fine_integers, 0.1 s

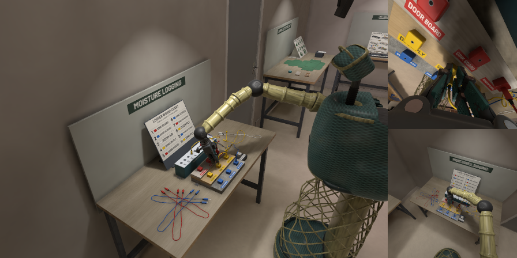R 749 168 108, -38 -12 -92, 32 -95 0, 11. Base. Camera 300 1427 1166, 37 -77 -52, -91 -40 -5
74898,16751,10780,29788,4872,-6141,1139,0,0,0

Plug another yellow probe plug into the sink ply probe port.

74920,16742,10071,29792,4874,-6096,16,2,1,2
